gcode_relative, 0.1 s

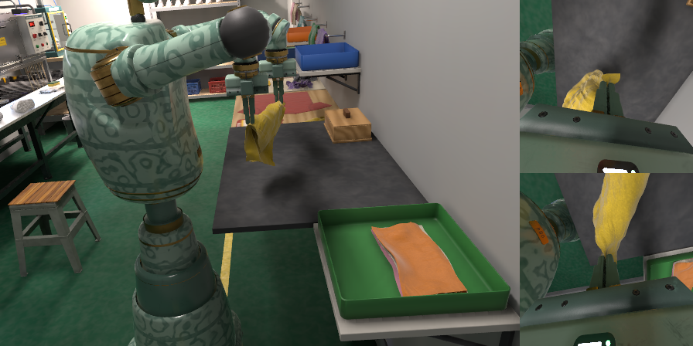R 308 -64 250, 0 -1 -100, 100 0 0, 2. L 398 119 250, 0 0 -100, 100 0 0, 2. Base. Camera 345 -1147 583, -2 91 -42, 100 -1 -7

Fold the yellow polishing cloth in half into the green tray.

T1 G91 G1 X-2.9 Y2.0 Z1.7 A0.0 B0.0 C0.0 S0.0
T2 G91 G1 X-1.6 Y1.0 Z2.2 A0.0 B0.0 C0.0 S0.0
